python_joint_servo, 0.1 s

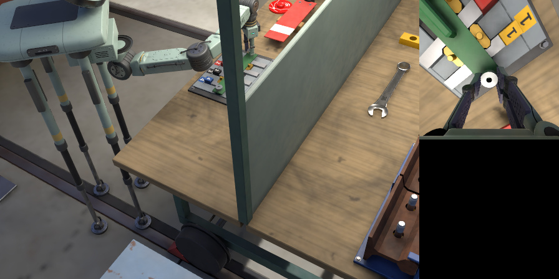R joints 24 99 -84 74 -83 98 -140, 816 139 68, -1 0 -100, -18 98 0, 29. Torso joints 600. Base. Camera 547 -1777 1507, 0 69 -73, 99 -11 -10
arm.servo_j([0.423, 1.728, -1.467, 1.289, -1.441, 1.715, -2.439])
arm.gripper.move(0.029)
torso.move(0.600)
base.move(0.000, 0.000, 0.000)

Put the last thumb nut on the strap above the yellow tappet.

arm.servo_j([0.425, 1.722, -1.471, 1.294, -1.445, 1.709, -2.437])
arm.gripper.move(0.000)
